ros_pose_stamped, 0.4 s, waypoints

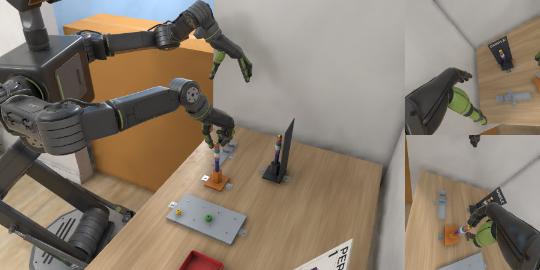R 580 -117 939, 0 0 -100, 81 59 0, 18, tips 15 30 125, 24 63 125, 7 64 126, -10 40 66, -22 39 60. L 597 107 1046, 0 0 -100, -100 0 0, 96, tips 15 12 123, 21 -106 124, 4 -106 125, -13 -107 122, -28 -104 102. Base. Camera 660 -936 1515, -12 82 -56, 99 14 -1
right_pose: {position: {x: 0.5803, y: -0.1173, z: 0.9390}, orientation: {x: 0.453, y: 0.891, z: 0.001, w: 0.002}}
right_gripper: {position: 0.0184}
right_thumb: {thumb_x: 0.0148, thumb_y: 0.0300, thumb_z: 0.1246}
right_index: {index_x: 0.0236, index_y: 0.0632, index_z: 0.1251}
right_middle: {middle_x: 0.0067, middle_y: 0.0635, middle_z: 0.1256}
right_ring: {ring_x: -0.0096, ring_y: 0.0399, ring_z: 0.0657}
right_little: {little_x: -0.0216, little_y: 0.0389, little_z: 0.0595}
left_pose: {position: {x: 0.5971, y: 0.1071, z: 1.0458}, orientation: {x: 0.707, y: -0.707, z: -0.001, w: 0.000}}
left_gripper: {position: 0.0960}
left_thumb: {thumb_x: 0.0151, thumb_y: 0.0120, thumb_z: 0.1231}
left_index: {index_x: 0.0211, index_y: -0.1057, index_z: 0.1242}
left_middle: {middle_x: 0.0040, middle_y: -0.1062, middle_z: 0.1253}
left_ring: {ring_x: -0.0125, ring_y: -0.1069, ring_z: 0.1215}
left_little: {little_x: -0.0281, little_y: -0.1044, little_z: 0.1022}
base: {forward: 0.0000, left: 0.0000, turn_left: 0.000}

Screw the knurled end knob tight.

right_pose: {position: {x: 0.5802, y: -0.1177, z: 0.9384}, orientation: {x: 0.434, y: 0.901, z: 0.003, w: 0.003}}
right_thumb: {thumb_x: 0.0148, thumb_y: 0.0301, thumb_z: 0.1246}
right_index: {index_x: 0.0233, index_y: 0.0633, index_z: 0.1250}
right_ring: {ring_x: -0.0096, ring_y: 0.0399, ring_z: 0.0650}
right_little: {little_x: -0.0214, little_y: 0.0389, little_z: 0.0596}
left_pose: {position: {x: 0.5968, y: 0.1071, z: 1.0460}, orientation: {x: 0.707, y: -0.707, z: -0.001, w: 0.001}}
base: {forward: 0.0001, left: 0.0000, turn_left: 0.000}
